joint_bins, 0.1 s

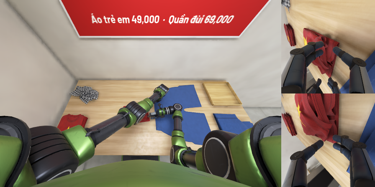R joints 13 -5 86 82 -110 78, 382 -91 854, -9 72 -69, 10 -69 -72, 22, tips 0 -20 145, 12 19 146, -12 19 146. L joints -42 43 33 -5 -81 140, 520 -70 853, -10 72 -69, 10 -68 -73, 22, tips 0 21 145, 12 -19 147, -12 -19 146. Torso joints 686. Base. Head 0 57. Camera 103 -2 1678, 54 0 -84, 0 -100 0

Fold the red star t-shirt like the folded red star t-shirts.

129 127 137 126 127 134 44 128 128 128 128 128 128 128 128 128 128 123 143 131 121 127 46 128 128 128 128 128 128 128 128 128 128 128 128 128 128 128
